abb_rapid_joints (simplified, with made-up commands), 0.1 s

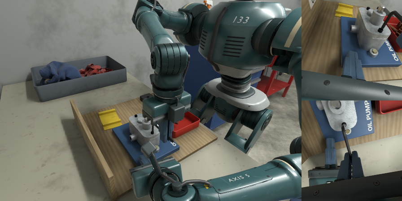R joints 102 -13 -109 61 -68 77 161, 454 135 119, -2 1 -100, -100 1 2, 4. L joints 52 34 -58 63 -56 78 -93, 510 113 42, -18 -88 -44, -98 21 -2, 0. Torso joints 355. Base. Camera 676 397 432, -47 -72 -51, -84 55 1
T_ROB_R: MoveAbsJ [101.7,-13.4,-108.7,61.1,-67.9,76.9,160.6], v10, fine, tool0;
T_ROB_R: g_MoveTo 3.7;
T_ROB_L: MoveAbsJ [52.3,34.4,-57.9,62.8,-55.7,78.1,-92.7], v10, fine, tool0;
T_ROB_L: g_MoveTo 0.0;
Set_torso [355.3];
Set_base [0.0,0.0,0.0];

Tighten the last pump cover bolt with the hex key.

T_ROB_R: MoveAbsJ [101.9,-13.6,-108.5,60.2,-67.6,77.6,159.9], v40, fine, tool0;
T_ROB_R: g_MoveTo 0.4;
T_ROB_L: MoveAbsJ [51.9,33.9,-59.2,61.9,-57.5,77.6,-92.7], v150, fine, tool0;
T_ROB_L: g_MoveTo 0.3;
Set_torso [354.2];
Set_base [0.2,0.2,0.0];
